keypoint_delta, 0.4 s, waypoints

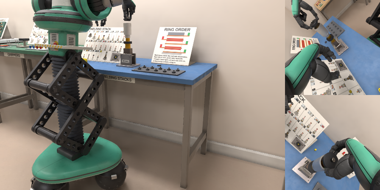R -104 -28 1671, 0 100 0, 29 0 96, 47, tips 15 15 124, 24 76 125, 7 77 125, -10 43 56, -22 42 51. L -321 9 1818, 0 100 0, -79 0 61, 36, tips 15 -21 124, 24 -73 126, 6 -72 125, -10 -40 66, -21 -39 60. Base. Camera 1049, 0 30 95, 100 1 0

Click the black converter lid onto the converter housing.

R499504499504501515496500487t502521496i499490498m500488497r500500500l500500500 L499500500504501497497501503t500500500r500500500l500500500 B500500500
